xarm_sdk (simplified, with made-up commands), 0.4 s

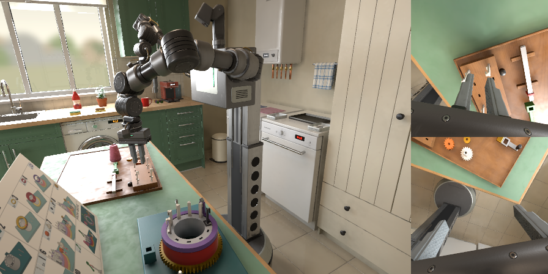R 372 -228 346, 0 0 -100, 50 -87 0, 110. L 559 200 134, -4 1 -100, 74 -67 -4, 21. Base. Camera 743 1053 482, -47 -83 -31, -86 50 -4
right.set_servo_cartesian([372.2, -227.9, 346.2, 180.0, -0.1, 30.1])
right.set_gripper_position(850)
left.set_servo_cartesian([558.9, 200.3, 133.5, -177.9, 1.3, 48.1])
left.set_gripper_position(160)
base.move(0.0, 0.0, 0.0)

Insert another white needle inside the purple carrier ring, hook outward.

right.set_servo_cartesian([372.2, -227.9, 346.3, 180.0, -0.1, 30.1])
left.set_servo_cartesian([551.9, 94.9, 126.8, -177.9, 5.1, 14.8])
